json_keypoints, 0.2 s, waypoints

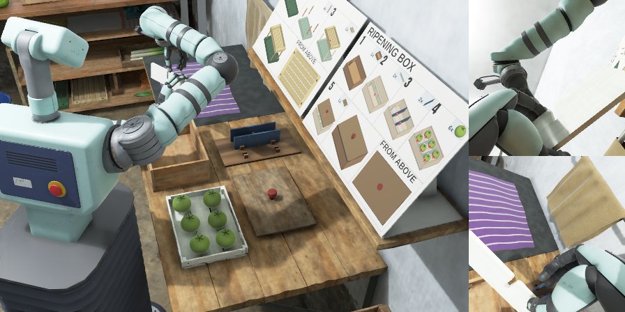R 532 -158 332, -14 6 -99, 86 -49 -15, 24, tips 13 21 104, 18 57 105, 3 58 105. L 514 -199 289, 81 -58 12, 6 -13 -99, 37, tips 12 -9 105, 17 -61 105, 3 -56 105. Base. Camera -846 -709 1149, 75 19 -63, 24 -97 0
{"right": {"points": [548.1, -164.9, 450.6, 512.6, -146.8, 335.2, 550.5, -168.6, 328.6], "thumb": [12.8, 20.8, 104.4], "index": [17.9, 57.3, 105.1], "middle": [3.4, 57.8, 105.1]}, "left": {"points": [417.1, -129.6, 274.2, 515.5, -202.6, 260.6, 512.3, -195.3, 316.8], "thumb": [12.4, -9.0, 104.5], "index": [17.4, -61.0, 105.0], "middle": [3.2, -55.8, 104.9]}, "base": [0.0, 0.0, 0.000]}

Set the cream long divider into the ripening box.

{"right": {"points": [547.1, -164.5, 447.7, 511.9, -146.5, 332.4, 549.3, -168.0, 325.9], "thumb": [12.6, 20.5, 104.1], "index": [17.9, 57.3, 105.0], "middle": [3.3, 57.3, 105.1]}, "left": {"points": [417.0, -129.3, 273.5, 515.0, -201.3, 267.4, 512.7, -196.0, 308.4], "thumb": [12.5, -19.3, 104.4], "index": [16.9, -52.9, 104.3], "middle": [3.4, -51.8, 103.8]}}
